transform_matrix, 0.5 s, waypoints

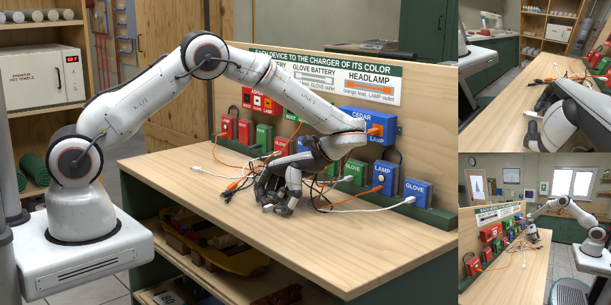R 525 -106 -3, -45 1 -89, -3 100 2, 13, tips 25 42 153, 25 91 156, 9 62 104, -14 57 93, -30 56 84. Base. Camera -312 -1111 570, 55 78 -30, 81 -58 -2
matrix: -0.894 -0.026 -0.446 0.525 -0.032 0.999 0.007 -0.106 0.446 0.021 -0.895 -0.003; gripper: 0.013; thumb: 0.025 0.042 0.153; index: 0.025 0.091 0.156; middle: 0.009 0.062 0.104; ring: -0.014 0.057 0.093; little: -0.030 0.056 0.084
base: 0.000 0.000 0.000

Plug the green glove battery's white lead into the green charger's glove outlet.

matrix: -0.895 -0.011 -0.446 0.525 -0.021 1.000 0.016 -0.105 0.446 0.024 -0.895 -0.006; gripper: 0.001; thumb: 0.025 0.050 0.152; index: 0.027 0.082 0.154; middle: 0.009 0.062 0.096; ring: -0.014 0.057 0.086; little: -0.029 0.057 0.078
